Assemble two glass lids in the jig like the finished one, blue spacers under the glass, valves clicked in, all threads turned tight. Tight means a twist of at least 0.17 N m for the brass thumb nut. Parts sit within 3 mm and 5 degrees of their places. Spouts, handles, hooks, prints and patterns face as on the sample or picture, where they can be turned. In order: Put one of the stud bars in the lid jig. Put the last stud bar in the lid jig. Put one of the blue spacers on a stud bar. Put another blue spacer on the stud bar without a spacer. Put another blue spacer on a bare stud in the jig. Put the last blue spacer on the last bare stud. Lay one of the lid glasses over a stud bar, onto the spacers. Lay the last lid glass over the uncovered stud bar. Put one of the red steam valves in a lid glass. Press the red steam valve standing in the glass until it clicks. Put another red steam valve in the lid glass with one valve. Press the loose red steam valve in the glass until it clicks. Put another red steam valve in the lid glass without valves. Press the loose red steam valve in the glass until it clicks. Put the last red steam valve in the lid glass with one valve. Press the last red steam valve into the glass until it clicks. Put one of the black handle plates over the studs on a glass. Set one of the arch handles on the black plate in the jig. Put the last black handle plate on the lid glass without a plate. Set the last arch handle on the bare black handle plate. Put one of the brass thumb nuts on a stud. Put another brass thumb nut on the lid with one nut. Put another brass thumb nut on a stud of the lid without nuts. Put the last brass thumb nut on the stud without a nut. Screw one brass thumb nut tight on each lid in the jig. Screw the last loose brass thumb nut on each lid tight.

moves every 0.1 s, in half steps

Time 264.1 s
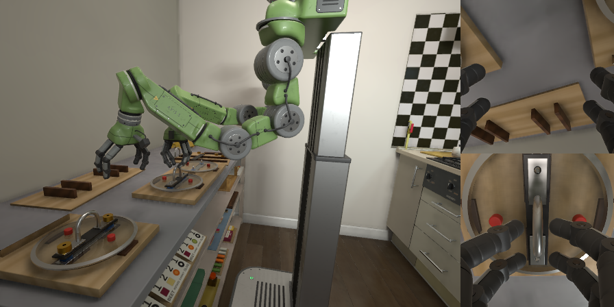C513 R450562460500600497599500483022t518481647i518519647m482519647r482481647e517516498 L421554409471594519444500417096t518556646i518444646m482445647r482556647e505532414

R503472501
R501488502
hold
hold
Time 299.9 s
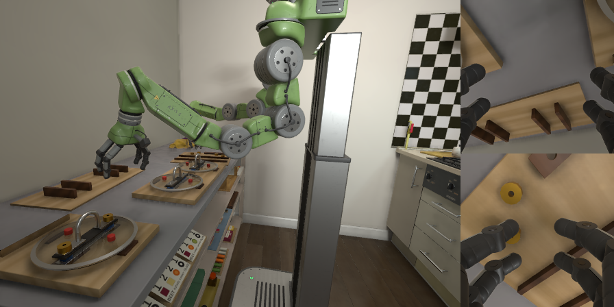C513 R444575609500600500571499429031t519476646i518524646m482524647r482476647e505514560 L421554409471594519444500417096t518556646i518444646m482445647r482556647e505532414

R444496508
R453496505
R467496503
R485498501
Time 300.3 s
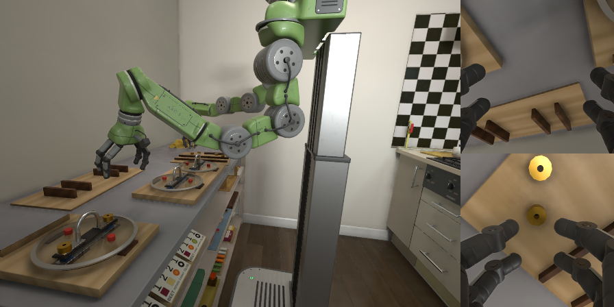C513 R434575611501600500570499428031t519476646i518524646m482524647r482476647e496506564 L421554409471594519444500417096t518556646i518444646m482445647r482556647e505532414

hold
hold
hold
hold
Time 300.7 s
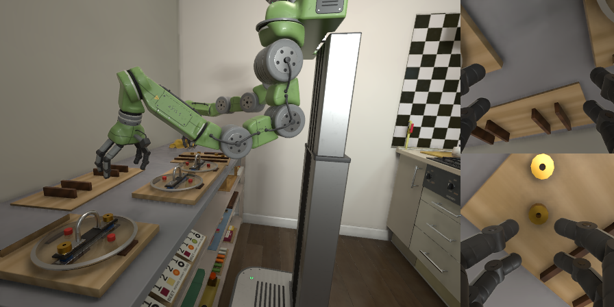C513 R434575611500600500570500428031t519476646i518524646m482524647r482476647e496506564 L422554409471594519444500417096t518556646i518444646m482445647r482556647e505532414

R501516497
R503534495501498502500
R502542493
R503538497
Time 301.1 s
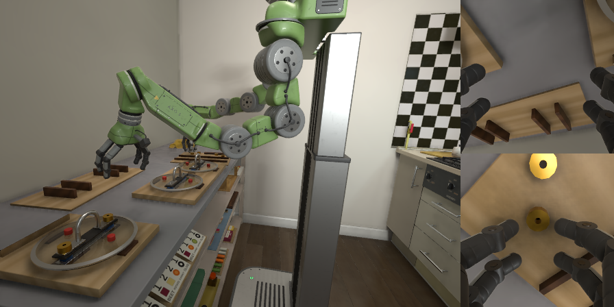C513 R434582610500600500571500429031t519476646i518524646m482524647r482476647e496508564 L421554409471594519444500417096t518556646i518444646m482445647r482556647e505532414

R504530499500500500500
R504520499
R501508497
hold
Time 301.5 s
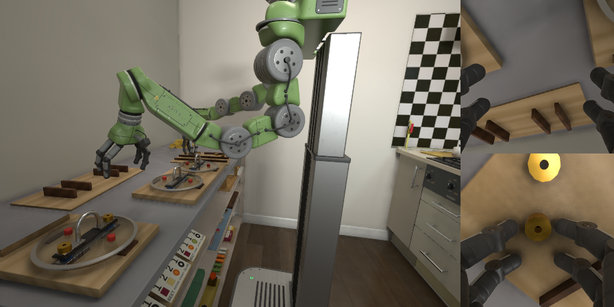C513 R434586610500600500571500429031t519476646i518524646m482524646r482476646e495508564 L422554409471594519444500417096t518556646i518444646m482445647r482556647e505532414

hold
Rt500502500i500498500m500498500r500502500
Rt500504500i500496500m500495500r500505500
hold
Rt500504500i500496500m500495500r500505500
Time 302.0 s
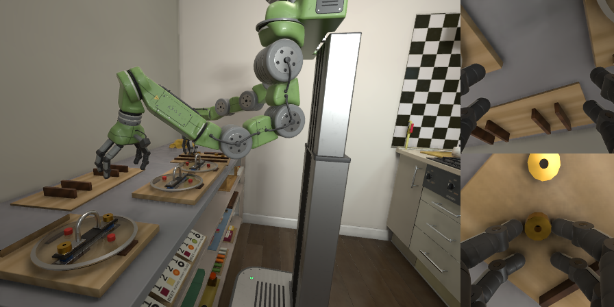C513 R434586610500600500571500429024t519480646i518520646m482520646r482480646e495508564 L421554409471594519444500417096t518556646i518444646m482445647r482556647e505532414

Rt500504500i500496500m500495500r500505500
Rt500504500i500496500r500505500
Rt500504500i500496500m500495500r500505500
Rt500499500i500501500m500495500r500505500
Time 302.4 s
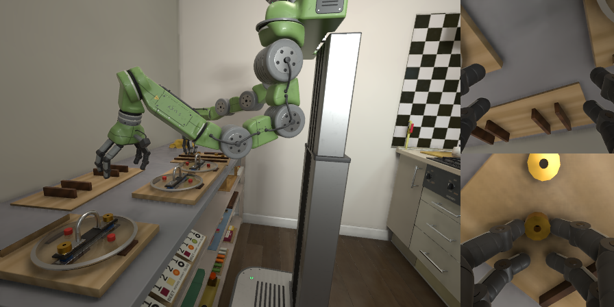C513 R434586610500600500571500429019t519483647i518518647m482515646r482486646e495508564 L422554409471594519444500417096t518556646i518444646m482445647r482556647e505532414

Rr500505500
Rm500495500r500505500
Rm500495500r500505500
Rm500495500r500505500
